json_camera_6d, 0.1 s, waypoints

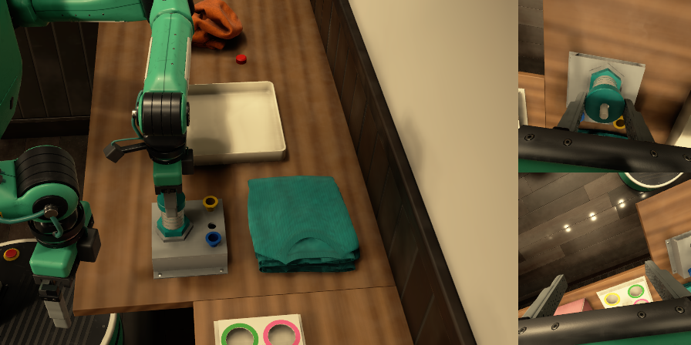R -261 158 965, -3 69 72, 11 -71 69, 110. L -163 49 1262, -3 70 72, -10 -71 69, 51. Base. Camera 1077, 3 -70 -72
{"right": {"position": [-0.261, 0.158, 0.965], "rotation": [-0.994, -0.100, 0.052, 0.108, -0.712, 0.693], "gripper": 0.110}, "left": {"position": [-0.163, 0.049, 1.262], "rotation": [-0.995, 0.049, -0.090, -0.098, -0.715, 0.693], "gripper": 0.051}, "base": [0.000, 0.000, 0.000]}

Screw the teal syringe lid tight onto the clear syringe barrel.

{"right": {"position": [-0.261, 0.158, 0.965], "rotation": [-0.994, -0.100, 0.052, 0.108, -0.712, 0.694], "gripper": 0.110}, "left": {"position": [-0.163, 0.051, 1.263], "rotation": [-0.924, -0.294, 0.244, 0.380, -0.654, 0.654], "gripper": 0.047}, "base": [0.000, 0.000, 0.000]}
